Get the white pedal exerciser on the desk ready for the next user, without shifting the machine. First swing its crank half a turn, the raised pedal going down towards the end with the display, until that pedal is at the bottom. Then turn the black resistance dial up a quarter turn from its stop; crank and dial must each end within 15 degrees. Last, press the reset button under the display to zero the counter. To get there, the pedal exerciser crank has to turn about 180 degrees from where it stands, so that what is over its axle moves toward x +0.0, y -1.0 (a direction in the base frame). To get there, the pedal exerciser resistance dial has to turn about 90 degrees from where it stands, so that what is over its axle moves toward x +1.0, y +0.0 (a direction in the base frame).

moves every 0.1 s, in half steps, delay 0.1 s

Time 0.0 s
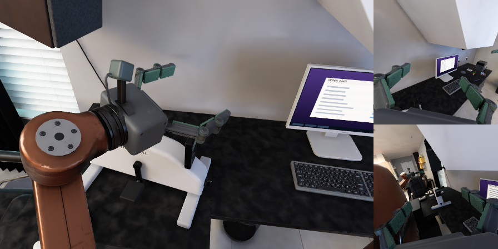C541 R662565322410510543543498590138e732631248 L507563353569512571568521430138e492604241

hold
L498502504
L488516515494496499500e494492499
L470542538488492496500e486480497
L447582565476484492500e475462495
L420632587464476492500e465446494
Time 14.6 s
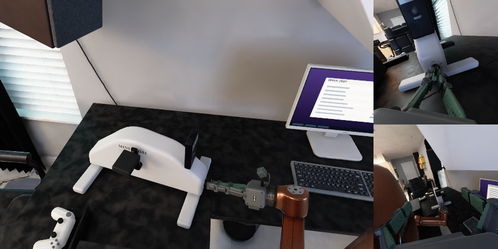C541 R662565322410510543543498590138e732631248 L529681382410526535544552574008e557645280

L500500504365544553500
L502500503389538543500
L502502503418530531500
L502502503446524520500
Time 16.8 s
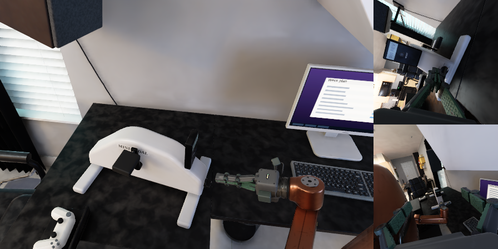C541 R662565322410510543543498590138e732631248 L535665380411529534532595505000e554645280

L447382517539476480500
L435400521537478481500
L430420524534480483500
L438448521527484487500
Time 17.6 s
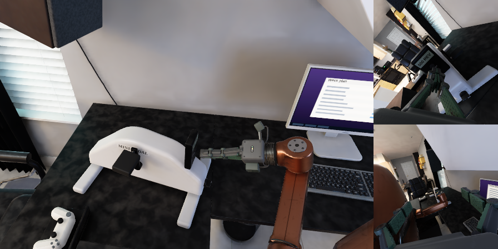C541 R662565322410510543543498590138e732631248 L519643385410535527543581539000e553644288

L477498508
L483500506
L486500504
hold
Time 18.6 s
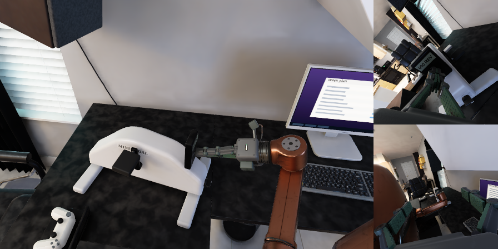C541 R663565322410510543543498590138e732631248 L516643386410535527543581539000e551644288

L591490472500500500540
L605486468500500500540
L593486471500500500540
L571488478500500500540e554502491
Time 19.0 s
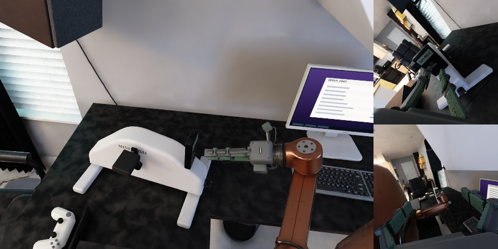C541 R662565322410510543543498590138e732631248 L527642383410534528543581539029e556644287

L542492487500500500540e542502492
L522496493500500500536
hold
hold
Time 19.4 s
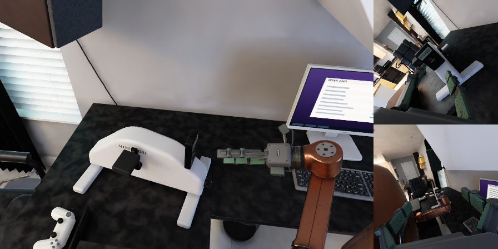C541 R663565322410510543543498590138e732631248 L536641380410534528543581539065e563645286

hold
hold
hold
hold
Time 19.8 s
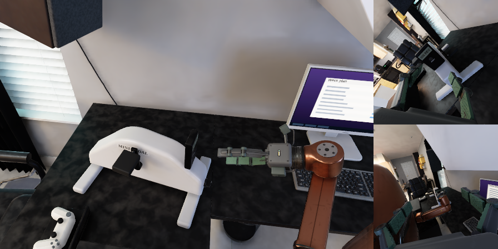C541 R663565322410510543543498590138e732631248 L536641380410534528543581539083e564645286

hold
hold
hold
hold
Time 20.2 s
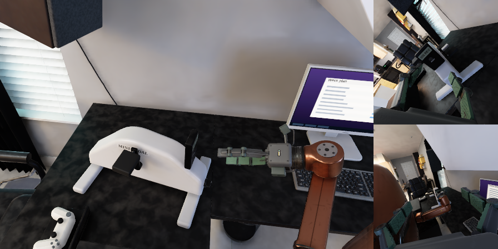C541 R663565322410510543543498590138e732631248 L536641380410534528543581539083e564645286

hold
hold
hold
hold
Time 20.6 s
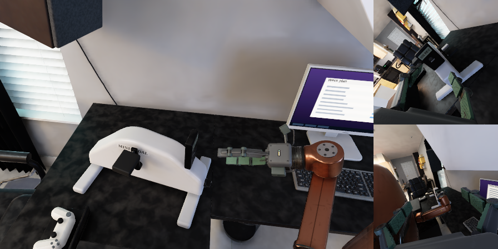C541 R663565322410510543543498590138e732631248 L536641380410534528543581539083e564645286

done
